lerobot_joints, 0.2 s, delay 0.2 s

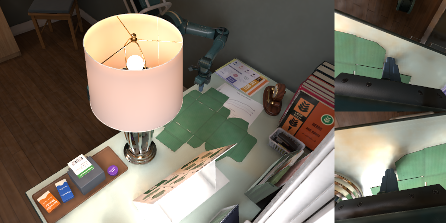R joints 93 59 -98 109 -91 85 -134, 436 -274 15, 0 -2 -100, -6 100 -2, 0. L joints 86 35 -90 109 -93 90 -103, 416 112 12, -1 2 -100, -7 100 2, 0. Torso joints 219. Base. Camera 1051 -916 1136, -43 50 -75, 72 70 5
{"right_j1.pos": 93.2, "right_j2.pos": 59.1, "right_j3.pos": -97.9, "right_j4.pos": 108.7, "right_j5.pos": -90.8, "right_j6.pos": 85.2, "right_j7.pos": -133.6, "right_grip.pos": 0, "left_j1.pos": 86.1, "left_j2.pos": 35.1, "left_j3.pos": -89.7, "left_j4.pos": 108.7, "left_j5.pos": -93.4, "left_j6.pos": 90.4, "left_j7.pos": -102.5, "left_grip.pos": 0, "t1.pos": 218.9, "forward.pos": 0.0, "left.pos": 0.0, "turn_left.pos": 0.0}

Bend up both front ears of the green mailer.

{"right_j1.pos": 92.6, "right_j2.pos": 59.2, "right_j3.pos": -98.2, "right_j4.pos": 108.7, "right_j5.pos": -91.3, "right_j6.pos": 84.5, "right_j7.pos": -133.7, "right_grip.pos": 0, "left_j1.pos": 85.8, "left_j2.pos": 35.0, "left_j3.pos": -89.9, "left_j4.pos": 108.6, "left_j5.pos": -93.7, "left_j6.pos": 90.1, "left_j7.pos": -102.6, "left_grip.pos": 0, "t1.pos": 218.5, "forward.pos": 0.0, "left.pos": 0.0, "turn_left.pos": 0.0}
